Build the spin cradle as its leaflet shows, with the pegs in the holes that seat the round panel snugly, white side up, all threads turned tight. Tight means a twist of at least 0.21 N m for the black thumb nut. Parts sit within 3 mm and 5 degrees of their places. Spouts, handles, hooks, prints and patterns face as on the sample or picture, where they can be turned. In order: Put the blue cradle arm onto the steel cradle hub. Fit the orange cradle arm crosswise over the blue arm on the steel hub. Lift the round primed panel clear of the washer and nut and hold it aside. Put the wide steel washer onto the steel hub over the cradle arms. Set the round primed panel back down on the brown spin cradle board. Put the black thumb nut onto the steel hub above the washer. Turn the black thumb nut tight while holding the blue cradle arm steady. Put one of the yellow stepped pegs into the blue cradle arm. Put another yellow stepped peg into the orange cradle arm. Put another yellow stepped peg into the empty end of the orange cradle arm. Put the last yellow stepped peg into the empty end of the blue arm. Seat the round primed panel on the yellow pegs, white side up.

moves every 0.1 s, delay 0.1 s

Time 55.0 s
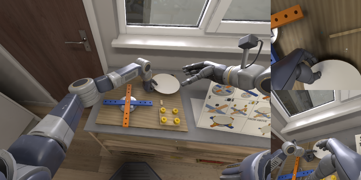C550 R554572330423560522537514592096t515488623i521606624m504606625r487607622l472604602e625585246 L537635375580553529550415518009t515465624i524440625m506440625r490460566l478461560e453579313 E500550

L497498499504500489500t500495500i500504500m500505500
L498497498505500487500i500504500m500499500
L498496498505500486500t500500499i500505500
L498495498506500485500t501493498i499502499m500505498l501500499
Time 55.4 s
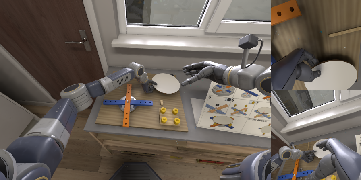C550 R554572330423560522537514592096t515488623i521606624m504606625r487607622l472604602e625585246 L537634375588535532533406512005t515462625i524443626m506441626r490460566l478461560e443586310 E500550

L498493499506500484500t502482493i498507497m500511496r500500497l501500498e480519488
L498492499506500483500t503472488i497511495m499515494l501500497e483520487
L498492498506500484500t504471486i497513494m499514492r500500497
L499492498506500484500m499513493r500500497l501500497
